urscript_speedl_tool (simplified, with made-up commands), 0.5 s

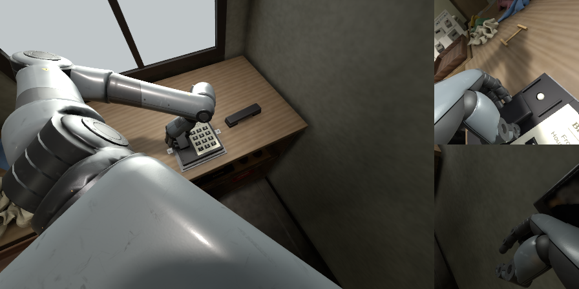R 571 435 -154, 0 100 0, 57 0 82, 7, tips 17 30 124, 25 63 125, 6 44 75, -13 40 67. L -145 571 360, 0 100 2, 91 0 41, 34, tips 17 -22 123, 26 -73 124, 6 -72 125, -15 -72 121. Base. Head 34 60. Camera 628, 0 87 50, 100 0 0

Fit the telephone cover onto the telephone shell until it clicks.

right: speedl(in_tool([0.000, 0.000, 0.000, 0.00, 0.00, 0.00]), a=5)
right: rq_move(235)
right: set_thumb([0.000, 0.000, 0.000])
right: set_index([0.000, 0.000, 0.000])
right: set_middle([0.000, 0.000, 0.000])
right: set_ring([0.000, 0.000, 0.000])
left: speedl(in_tool([0.001, -0.002, 0.002, 0.00, 0.00, 0.00]), a=5)
left: rq_move(146)
left: set_thumb([-0.006, 0.072, 0.021])
left: set_index([0.002, -0.037, 0.007])
left: set_middle([0.000, -0.030, 0.006])
left: set_ring([0.000, -0.017, 0.002])
set_base([0.000, 0.000, 0.000])
set_head([0.00, 0.00])
